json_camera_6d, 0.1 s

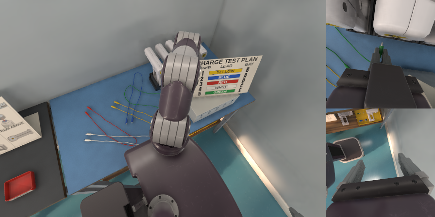R 399 261 406, 15 5 99, 89 -43 -12, 94. L 77 -184 1018, -15 16 98, 89 -40 20, 11. Base. Head 63 63. Camera 932, 0 -45 -89
{"right": {"position": [0.399, 0.261, 0.406], "rotation": [-0.424, -0.899, 0.109, 0.893, -0.435, -0.119], "gripper": 0.094}, "left": {"position": [0.077, -0.184, 1.018], "rotation": [-0.422, -0.903, 0.085, 0.894, -0.399, 0.203], "gripper": 0.011}, "base": [0.000, 0.000, 0.000], "head": [1.100, 1.099]}

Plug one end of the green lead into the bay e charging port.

{"right": {"position": [0.399, 0.261, 0.406], "rotation": [-0.423, -0.899, 0.109, 0.893, -0.435, -0.118], "gripper": 0.094}, "left": {"position": [0.077, -0.184, 1.018], "rotation": [-0.423, -0.902, 0.084, 0.893, -0.400, 0.205], "gripper": 0.000}, "base": [0.004, 0.000, 0.000], "head": [1.100, 1.099]}
